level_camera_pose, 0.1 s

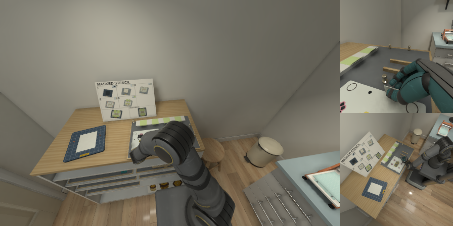R -64 624 414, -11 69 71, 99 0 15, 9, tips 13 30 104, 18 51 105, 3 53 105. Base. Camera 660, 0 68 74, 100 0 0
R484656353489569571599500515009t500500500i500500500m500500500 B500500500

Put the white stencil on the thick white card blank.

R484656354489569571599500515013t500496501i500501500m500499500
